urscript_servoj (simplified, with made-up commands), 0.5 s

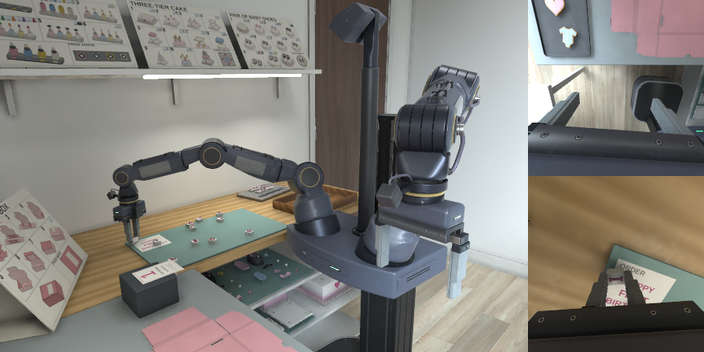R joints 23 62 -23 31 4 78 27, 597 -526 840, 0 0 -100, -86 -51 -1, 25. L joints 21 14 -3 76 -18 82 -23, 421 463 1052, 0 0 -100, 0 -100 0, 110. Torso joints 468. Base. Camera 902 755 1339, -55 -80 -23, -82 58 -4
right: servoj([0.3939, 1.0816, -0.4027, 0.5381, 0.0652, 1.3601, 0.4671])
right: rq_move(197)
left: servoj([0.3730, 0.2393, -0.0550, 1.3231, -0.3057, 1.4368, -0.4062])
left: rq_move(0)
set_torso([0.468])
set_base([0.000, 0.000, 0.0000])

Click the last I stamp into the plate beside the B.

right: servoj([0.3891, 0.7670, -0.4077, 0.9918, 0.0082, 1.2019, 0.2387])
right: rq_move(255)
